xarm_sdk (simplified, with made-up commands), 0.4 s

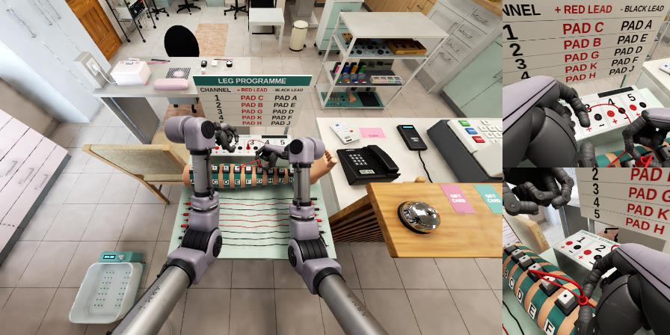R 580 -34 982, -33 54 -77, 89 44 -7, 0, tips 16 35 109, 22 56 110, 5 45 63, -12 43 55, -28 40 50. L 615 58 1070, -16 -58 -80, -98 4 17, 8, tips 15 -30 108, 22 -63 109, 5 -43 74, -11 -40 66, -27 -37 59. Base. Head 0 60. Camera 227 0 1579, 50 0 -87, 0 -100 0
right.set_servo_cartesian([580.4, -33.8, 981.9, -174.9, -39.1, 113.1])
right.set_gripper_position(4)
right.move_thumb(15.5, 34.8, 109.0)
right.move_index(21.6, 55.5, 109.9)
right.move_middle(5.0, 44.9, 62.8)
right.move_ring(-11.8, 43.1, 55.2)
right.move_little(-27.8, 40.2, 50.1)
left.set_servo_cartesian([615.1, 57.6, 1069.6, 168.2, -35.4, -85.7])
left.set_gripper_position(67)
left.move_thumb(15.0, -30.4, 107.8)
left.move_index(22.3, -62.7, 109.2)
left.move_middle(5.0, -43.2, 73.9)
left.move_ring(-11.3, -39.9, 66.0)
left.move_little(-27.0, -37.3, 59.4)
base.move(0.0, 0.0, 0.0)
head.move(0.1, 60.0)

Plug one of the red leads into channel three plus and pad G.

right.set_servo_cartesian([581.5, -34.2, 980.2, -173.6, -38.2, 112.3])
right.set_gripper_position(1)
right.move_thumb(17.8, 44.8, 105.0)
right.move_index(20.6, 44.6, 102.8)
right.move_middle(5.0, 44.8, 62.9)
right.move_ring(-11.8, 43.1, 55.1)
left.set_servo_cartesian([615.2, 57.5, 1069.3, 168.0, -35.4, -85.7])
left.set_gripper_position(66)
left.move_thumb(15.1, -30.5, 107.8)
left.move_index(22.2, -62.3, 109.4)
left.move_middle(5.0, -43.4, 73.6)
left.move_ring(-11.3, -39.9, 66.1)
left.move_little(-27.3, -37.3, 58.9)
base.move(-0.1, 0.0, 0.0)
head.move(0.3, 60.1)
